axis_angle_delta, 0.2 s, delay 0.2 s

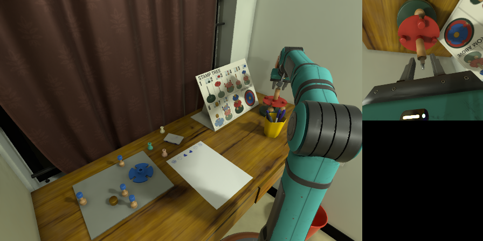R 301 -709 171, 16 -48 -86, 95 31 0, 38. Camera 119 359 617, 52 -64 -56, -79 -61 -4

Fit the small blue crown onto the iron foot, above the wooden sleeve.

position: 0.1 9.6 1.7; rotation: -0.14 -0.06 0.99 2.9
